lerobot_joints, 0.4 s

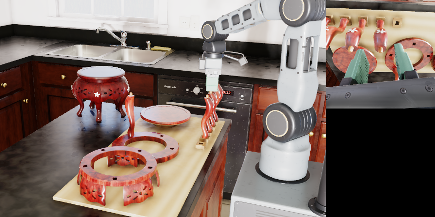R joints 34 -6 120 0 66 -48, 329 -180 1135, 0 1 -100, -24 97 1, 46. Torso joints 548. Base. Camera 56 1137 1519, 30 -89 -33, -94 -33 2
{"j1.pos": 33.9, "j2.pos": -6.1, "j3.pos": 120.3, "j4.pos": 0.3, "j5.pos": 66.1, "j6.pos": -48.2, "grip.pos": 49, "t1.pos": 548.2, "forward.pos": 0.0, "left.pos": 0.0, "turn_left.pos": 0.0}

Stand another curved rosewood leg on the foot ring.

{"j1.pos": 34.0, "j2.pos": -2.8, "j3.pos": 125.2, "j4.pos": 0.3, "j5.pos": 57.9, "j6.pos": -48.4, "grip.pos": 49, "t1.pos": 548.2, "forward.pos": 0.0, "left.pos": 0.0, "turn_left.pos": 0.0}
